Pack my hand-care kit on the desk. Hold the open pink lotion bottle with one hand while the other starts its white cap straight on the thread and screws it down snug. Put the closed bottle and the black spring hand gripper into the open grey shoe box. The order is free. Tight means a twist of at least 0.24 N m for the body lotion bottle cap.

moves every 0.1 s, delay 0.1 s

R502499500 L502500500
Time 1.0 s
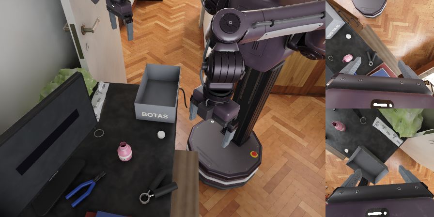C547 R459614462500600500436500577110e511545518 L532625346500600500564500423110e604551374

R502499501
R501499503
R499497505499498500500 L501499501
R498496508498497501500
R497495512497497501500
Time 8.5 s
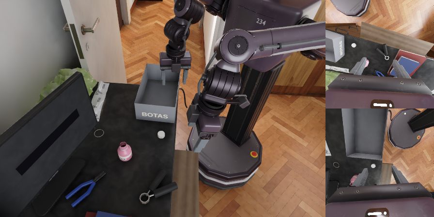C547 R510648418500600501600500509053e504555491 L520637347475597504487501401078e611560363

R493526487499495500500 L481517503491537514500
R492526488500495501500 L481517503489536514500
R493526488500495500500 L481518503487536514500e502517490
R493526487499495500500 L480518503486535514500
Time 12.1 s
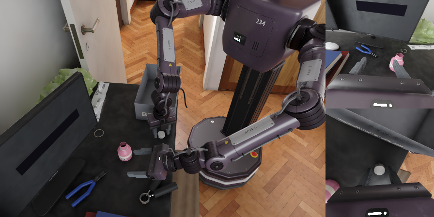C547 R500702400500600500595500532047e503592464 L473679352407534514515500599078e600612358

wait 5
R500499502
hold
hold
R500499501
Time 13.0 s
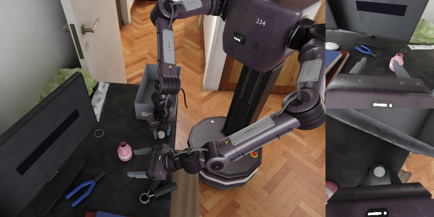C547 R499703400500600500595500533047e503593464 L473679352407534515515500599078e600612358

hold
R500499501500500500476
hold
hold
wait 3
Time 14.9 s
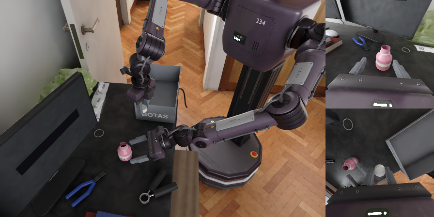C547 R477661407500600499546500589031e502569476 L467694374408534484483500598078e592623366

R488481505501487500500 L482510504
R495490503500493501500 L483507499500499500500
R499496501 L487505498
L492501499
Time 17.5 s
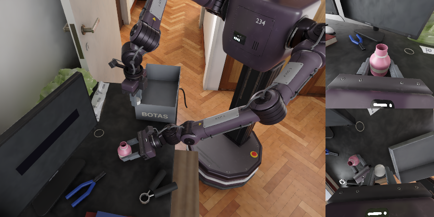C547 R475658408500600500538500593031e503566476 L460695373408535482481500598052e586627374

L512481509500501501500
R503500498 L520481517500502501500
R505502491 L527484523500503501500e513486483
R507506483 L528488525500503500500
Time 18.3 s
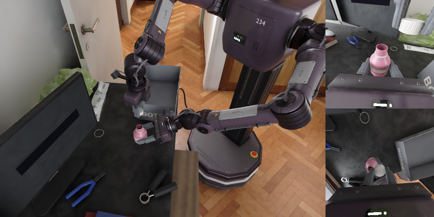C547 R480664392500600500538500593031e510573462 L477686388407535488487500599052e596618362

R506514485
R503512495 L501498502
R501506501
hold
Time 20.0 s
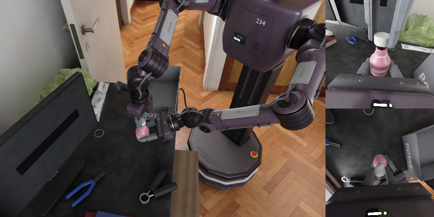C547 R481668389500600500538500593031e512577458 L477686389407534488487500599052e596618362

R502503503
R502506503
R501508502
R501509502
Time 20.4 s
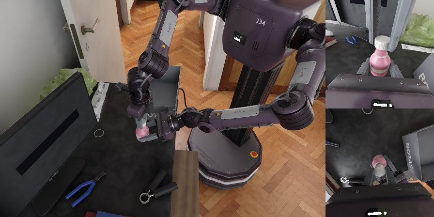C547 R481671390500600500538500593031e511579458 L477686389407534488487500599052e596618362

R501508502
R501505502
R501503502500502500500
R501502502500509500500
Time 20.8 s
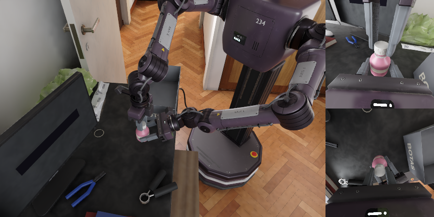C547 R481673389500600500540500592031e511580458 L477686389407534488487500599052e596618362

R501501502500518500500
R501501502500530500500
R501501502500541500500
R502501503500549500500
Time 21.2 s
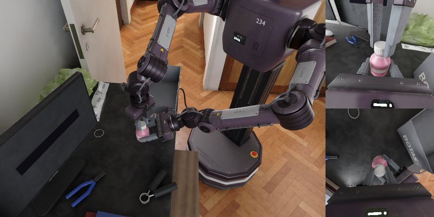C547 R481673389500600500573500568031e510583458 L477686389407534488487500599052e596618362

R502502503500553500500
R502502503500555500500
R502502503500555500500
R502502503500555500500e503510495
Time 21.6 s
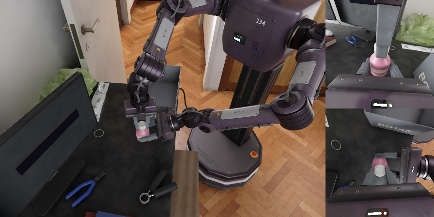C547 R480673389499600500599500484031e509588458 L477686389407534488487500599052e596618362

R502502503500555499500e504505495
R503501503500555499500e503504496
R503501503500555500500e503505496
R503502503500555499500e505503495
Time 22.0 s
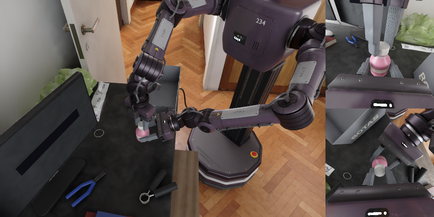C547 R480673389499600500564500423031e509588458 L477686389407534488487500599052e596617362

R503502503500555499500
R503501503500555499500e503504496
R504502503500555499500
R503502503500554499500e504505495
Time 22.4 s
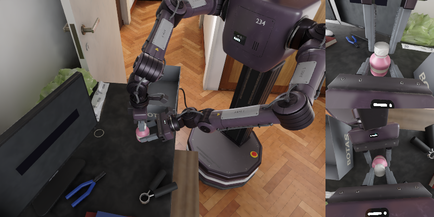C547 R480673389499600500487500401031e509588458 L477686389407535488487500599052e596617362

R504502503500555499500e505502495
R503501502500555499500e503504496
R504502502500554499500e503504496
R503502502499555499500e502505497
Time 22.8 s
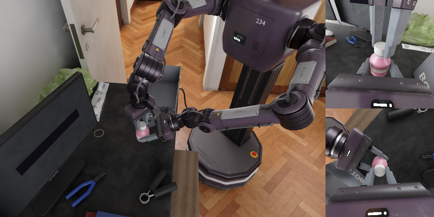C547 R480674390499600500413500450031e509588457 L477686389407535488487500599052e596618362

R503501502499554499500e502505497
R503502502499551499500e505505495
R503502501500547499500e504504495
R503501501499542500500
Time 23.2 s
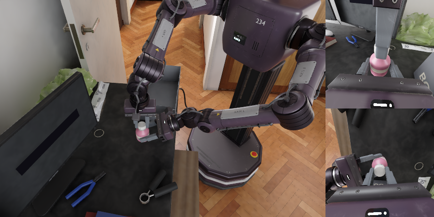C547 R480674390500600501402499521031e509588457 L477686389407535489488500599052e596618361

R503501501499537500500e502505497
R503502502499532499500
R502501501499529499500
R502501501500525500500e504504495 L501498501500499500490
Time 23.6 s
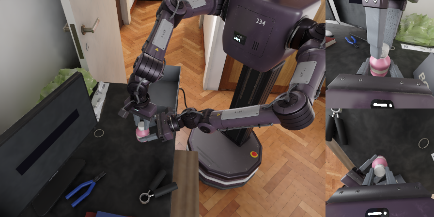C547 R481674390500600500421500561031e509589457 L477686389407534489488499599051e596617361

R502501501500521500500 L501499501500499500490
R502500502499513500500 L501498500499499500490
R503501502 L501498500499498500490
hold
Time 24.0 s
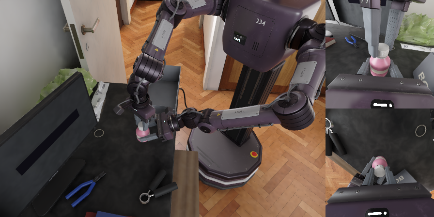C547 R480674389500600500429500571031e509589458 L477686389407534489489500599050e596617361

hold
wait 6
L501499500500499500528
hold
hold
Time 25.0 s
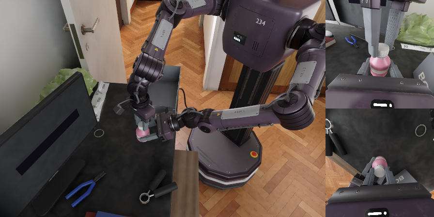C547 R481674389500600500430500571030e509589458 L477686389407535489489500599050e596617361

hold
R501498502500501500500 L502501502500499500500
hold
R501493502 L506499502
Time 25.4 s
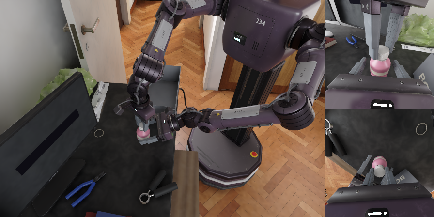C547 R481675389500600500431500572030e509589458 L477685389407534488487500599078e596618361

R501484502e505490497 L513495502
R503472506500499500500e502478503 L525490503
R505460512500498500500e498469512 L537484506
R508458525500496500500e490464527 L538481499500499497500
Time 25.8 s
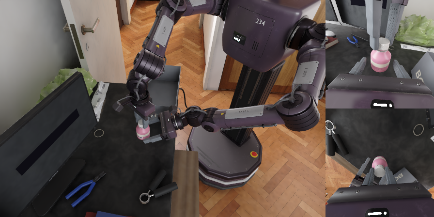C547 R481664391500600500430500571030e508580461 L488682390407534488487500599078e602614357

R512467540500493500500e482467541 L526480485501497492500
R514477550500491500500e482469550 L515486473502496488500
R515483555500490499500e486473552 L509496463503495484500
R516487557501489499500 L509503457503494481500
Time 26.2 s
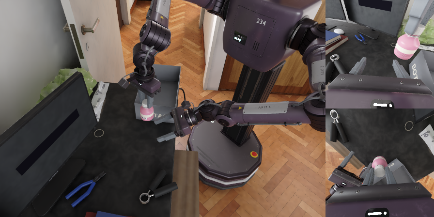C547 R487653411500600499421500562030e500565484 L496676380415549484482500598078e613605351

R517491557501489500500 L510504455504494481500e502483499
R516504550500490500500 L511504455505494481500
R512527538500492500500 L512504456505493481500
R507546524501495499500 L512505456505493480500
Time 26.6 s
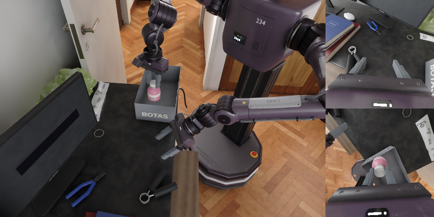C547 R493656432499600499413500550030e495565504 L500678360433572481472499596078e614599351

R503555510 L510505456505494481500
R501552502 L510505457506494482500
R501541500 L511506461506495483500
R502528501 L510507471504496487500
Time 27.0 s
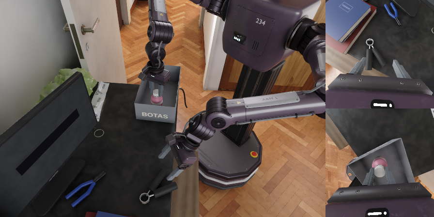C547 R494676434501600500412500548030e491576501 L504680343454587483464499593078e606596354

R502519501 L507511485502498493500
R501511501 L504512495501499497500
R501504500 L502507499
hold
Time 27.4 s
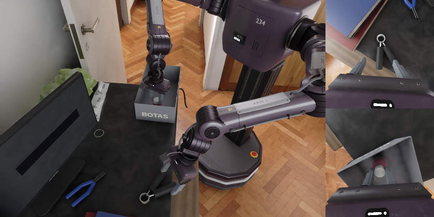C547 R494684434500600500412500548030e490579500 L506685337464592486462499592078e602597355

hold
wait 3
L501500500
hold
L501499500
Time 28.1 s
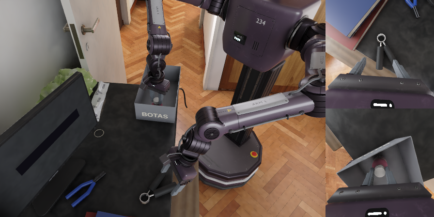C547 R494684434500600501412500548030e490579500 L506685336464592485462500592078e602597356

hold
hold
R501499501500500500500
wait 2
R501499500
R501498501
hold
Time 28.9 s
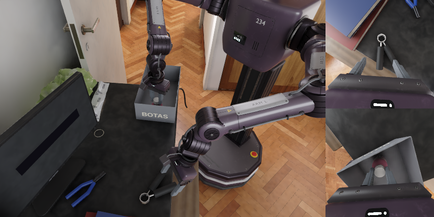C547 R494684434500600501412500548030e490579500 L506685336464592485462500592078e602597355

hold
hold
R501499500500500500516 L501499500500500500460
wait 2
R501499501
hold
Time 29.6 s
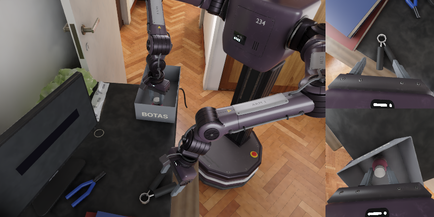C547 R494684434500600501412500548046e490579500 L506685336464592485462500592060e602597356

hold
hold
hold
R501498501
R501491500
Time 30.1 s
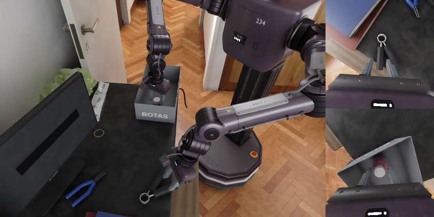C547 R494684434500600501412500548046e490579500 L506685336464592485462500592038e602597356

R500481501499500501500
R497467506
R494457514500500500500
R484465529e504486531
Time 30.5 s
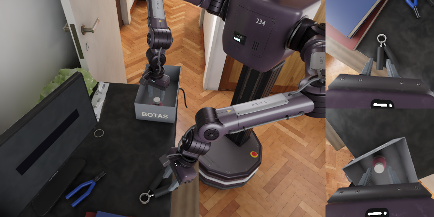C547 R493673436500600500412500548046e491574507 L506685336464592486462499592038e602597356

R475481545e504493542
R470492553e504502547
R469498555e506507546
R469500554
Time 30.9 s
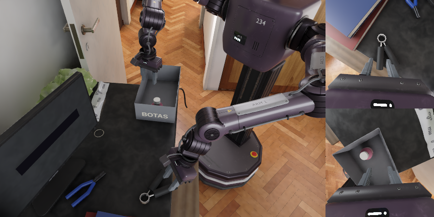C547 R480666458500600500412500548046e494573528 L506685336464592485462500592038e602597356

R470499553
R472499551
R475500547
R480500535
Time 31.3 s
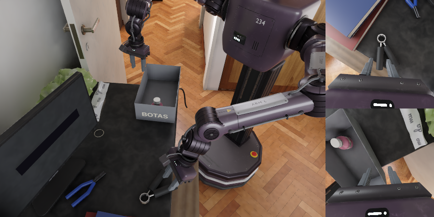C547 R468666478500600499412501548046e499581545 L506685336464592485462500592038e602597356

R487499523e504502508
R494499511
R499498502 L502500500
hold
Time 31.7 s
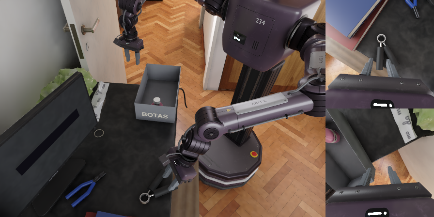C547 R463666487500600500412500548046e500582548 L506685336464592485462500592038e601597356

hold
hold
hold
hold
R502498498 L502499500
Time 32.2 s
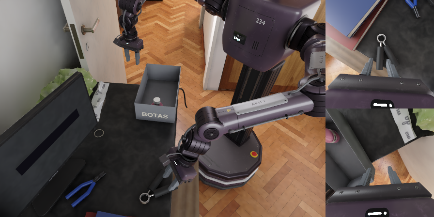C547 R463666486500600500412500548046e500582548 L506685336464592485462500592038e602597356

hold
L502499500
hold
hold
L502505501
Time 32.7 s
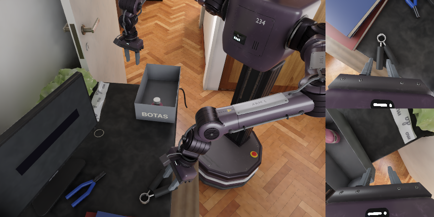C547 R463666486500600500412500548046e500581548 L506685337464592485462500592038e602597355

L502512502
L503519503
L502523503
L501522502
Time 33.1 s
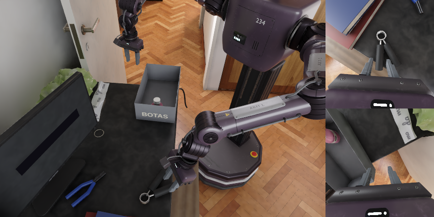C547 R463666486500600500412500548046e500581548 L506693338464592486462500592038e601601356

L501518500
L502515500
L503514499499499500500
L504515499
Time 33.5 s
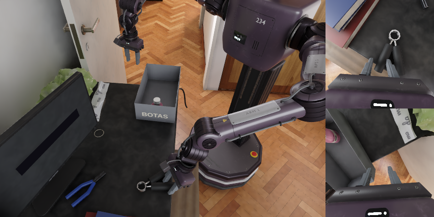C547 R464665487500600500412500548046e500581548 L506697338462591485461499592038e600604357

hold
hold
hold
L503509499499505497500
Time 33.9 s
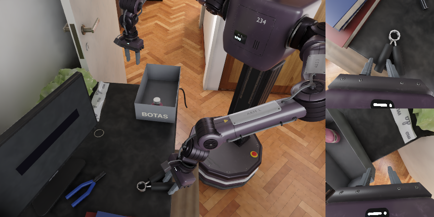C547 R463666486500600500412500548046e500581547 L506697338462591485461498592038e600604357

L501502500498511496500
L499490502499517496500
L497479503499521498500
L497475502499518499500
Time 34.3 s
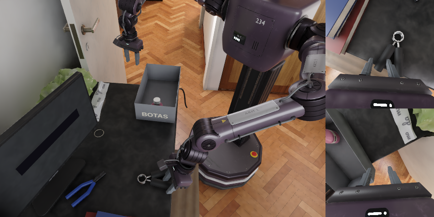C547 R463666486500600500412500548046e500581548 L504694339463593494484500599038e599601357

L500481502500513499500
R502499501 L500490502500507500500
hold
L502500500
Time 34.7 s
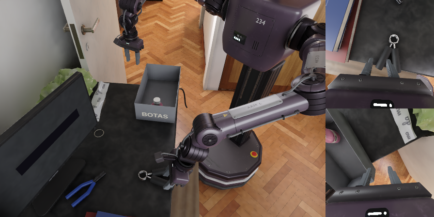C547 R463666486500600500412500548046e500582548 L503689339463593498496501600038e598598357

L502499500500500500500
hold
hold
hold
L501498502501506500500
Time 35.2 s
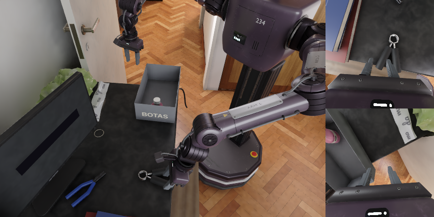C547 R463666486500600500412500548046e500582548 L504689339463593498496501600038e599598357

L500496503501512501500
L500493505501519501500
L501492507500523501500
L500492506500520502500
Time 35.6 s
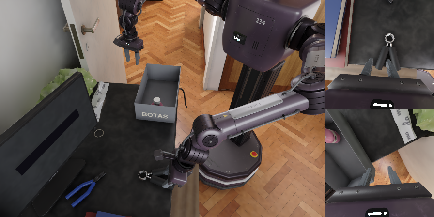C547 R463666486500600500412500548046e500582548 L503687341463593507518499598038e597596358

L501494504500515501500
L501497503500508500500
hold
hold
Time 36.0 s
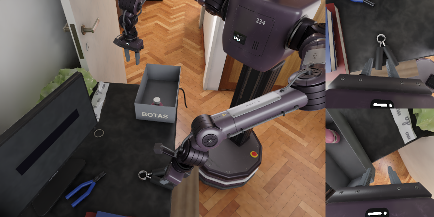C547 R463666486500600500412500548046e500582548 L503685343464592514536500593038e596595359

hold
hold
L502499500
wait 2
L502505500500501500500
L502512501
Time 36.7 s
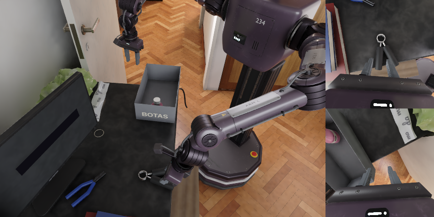C547 R463666486500600500412500548046e500582548 L503687343464592514537500593038e596595359

L502520501501501501500
L502524501500501501500
L502523501
L501519501
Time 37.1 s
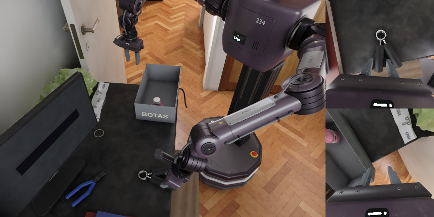C547 R463666486500600500412500548046e500582548 L503696343464592515538500593038e594601360

L502516500500500500500
L502512500
L502507500
hold
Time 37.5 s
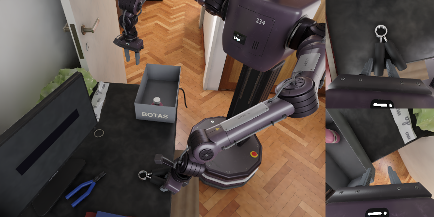C547 R463666486500600500412500548046e500582548 L503701343464592515538500593038e593605361

hold
L502499501
L502499501500500500482
hold
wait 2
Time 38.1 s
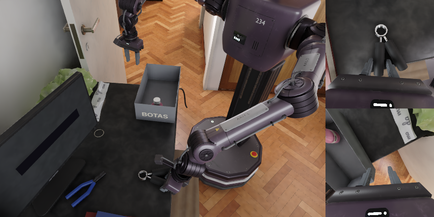C547 R463666486500600500412500548046e500582548 L503701343464592515538500593035e593605361

hold
hold
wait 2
L501499500500500500490e498511504
Le498515504
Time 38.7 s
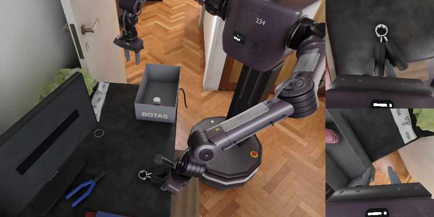C547 R463666486500600500412500548046e500582548 L503701343464592515538500593028e593606361

Le497514504
Le498513505
L502497500
L502488501e500501501
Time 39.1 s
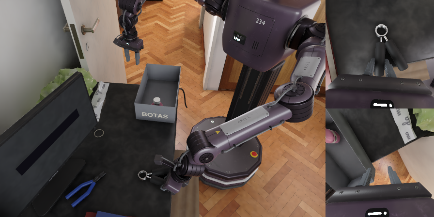C547 R463666486500600500412500548046e500582548 L503701343464592515538500593027e593610361

L502475501
L502459501
L502445502
L501439510501502500500
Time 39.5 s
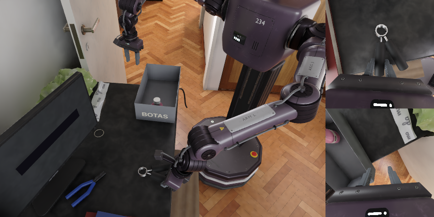C547 R463666486500600500412500548046e500582548 L503685343464592514538500593027e597603358

L500445522501505500500
L498462539501508500500
L498480553500511500500
L498491559500513500500
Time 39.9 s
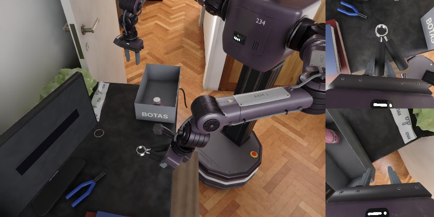C547 R463666486500600500412500548046e500582548 L502668359466592518548500588027e599595357

L498497560501513500500
L497499561501513500500
L498499561501513501500
L498499560501513501500
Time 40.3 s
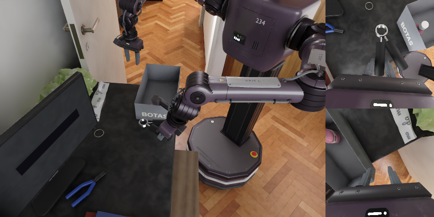C547 R463666486500600500412500548046e500582548 L500668385471592525565500576027e595595360

L498499560500513500500
L498498560500513500500
L498498560501513500500
L498499560501513500500
